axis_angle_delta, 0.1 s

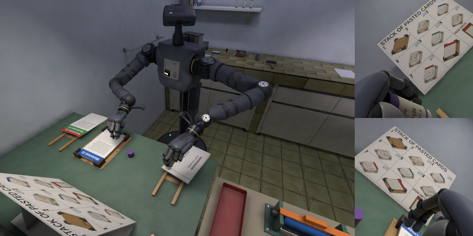R 608 26 899, 54 22 -81, 75 31 59, 13, tips 15 32 124, 24 60 125, 6 61 125, -10 40 66, -22 39 59. L 590 370 943, 43 -6 -90, -89 12 -44, 24, tips 15 -28 124, 24 -66 125, 6 -67 125, -10 -43 56, -22 -42 51. Base. Camera 923 652 1506, -63 -47 -61, -60 80 1

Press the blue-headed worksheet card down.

right position: 0.6 -4.5 -0.7; rotation: 0.08 -0.44 -0.89 7.8; gripper: 1.3; thumb: 0.0 0.0 0.0; index: 0.0 0.0 0.0; middle: 0.1 0.0 0.0; ring: 0.0 0.0 -0.1; little: 0.0 0.0 0.0
left position: 0.0 -0.1 0.0; gripper: 0.8; thumb: 0.1 -0.9 -0.2; index: -0.1 0.4 -0.1; middle: 0.0 0.3 -0.1; ring: 0.0 0.0 0.0; little: 0.0 0.0 0.0
base: 0.0 0.0 0.0
